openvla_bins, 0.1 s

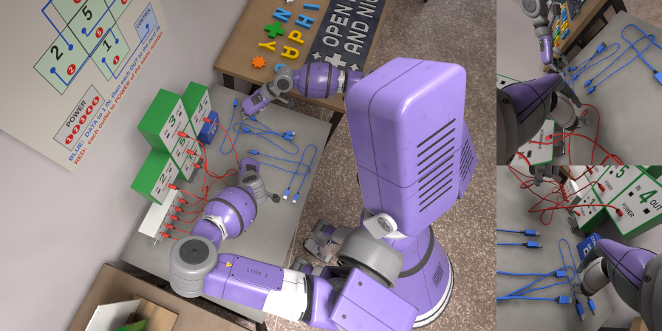R 6 -191 1163, -16 22 96, -88 41 -24, 13, tips 15 27 124, 15 66 125, 7 44 74, -10 40 66. L -9 40 1044, -27 33 91, -15 91 -38, 13, tips 15 -27 125, 15 -66 125, 6 -43 75, -10 -40 66. Base. Camera 1094, -1 -36 -93

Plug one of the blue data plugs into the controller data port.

132 127 131 142 118 120 33 128 128 128 128 128 128 128 128 128 128 128 128 128 117 134 133 121 142 34 128 128 128 128 128 128 128 128 128 128 128 128 128 128 128
